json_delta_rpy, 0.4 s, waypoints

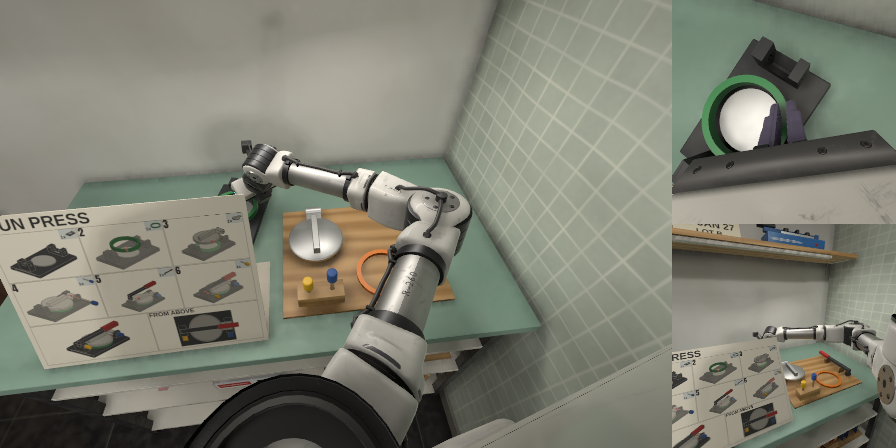R 884 -17 49, 55 18 -82, 33 -94 1, 9. Base. Camera 244 -27 608, 62 -23 -75, -35 -94 0

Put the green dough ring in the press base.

{"arm": {"position": {"x": -0.3, "y": 0.3, "z": -10.1}, "rotation": {"roll": 0.1, "pitch": 0.1, "yaw": 0.0}, "grip": 0.00}, "base": {"forward": -0.1, "left": 0.1, "turn_left": 0.0}}
